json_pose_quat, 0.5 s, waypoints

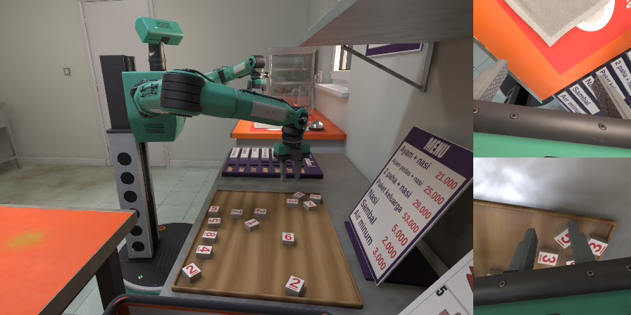R 573 -422 71, 0 0 -100, 98 18 0, 40. L 520 241 254, 0 -1 -100, 56 -83 0, 110. Base. Camera 376 -1247 424, 2 95 -32, 100 -2 -2
{"right": {"position": [0.573, -0.422, 0.071], "rotation": [0.001, -0.641, -0.767, -0.001], "gripper": 0.040}, "left": {"position": [0.520, 0.241, 0.254], "rotation": [0.002, 0.956, 0.293, -0.003], "gripper": 0.110}, "base": [0.000, 0.000, 0.000]}

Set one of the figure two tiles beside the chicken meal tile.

{"right": {"position": [0.616, -0.522, 0.060], "rotation": [0.001, -0.615, -0.789, -0.002]}}
